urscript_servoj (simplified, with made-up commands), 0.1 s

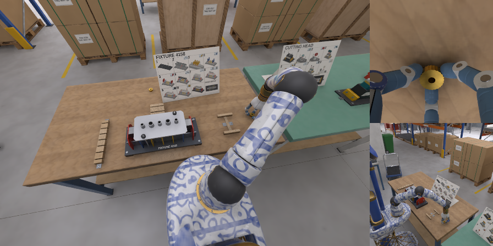R joints 52 51 12 81 -12 50 -162, 451 -383 15, -1 1 -100, -58 82 1, 25, tips 0 -21 146, 19 10 146, -16 10 146. Torso joints 523. Base. Camera 10 138 714, 54 -10 -83, -18 -98 0
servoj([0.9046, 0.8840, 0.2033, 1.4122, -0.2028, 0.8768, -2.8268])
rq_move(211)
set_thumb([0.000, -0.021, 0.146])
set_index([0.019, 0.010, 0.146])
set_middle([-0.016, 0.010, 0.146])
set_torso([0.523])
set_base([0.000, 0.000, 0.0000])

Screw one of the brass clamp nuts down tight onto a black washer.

servoj([0.9067, 0.8581, 0.2086, 1.4145, -0.1998, 0.9002, -2.8270])
rq_move(237)
set_thumb([0.000, -0.011, 0.142])
set_index([0.005, 0.002, 0.140])
set_middle([-0.003, 0.002, 0.139])
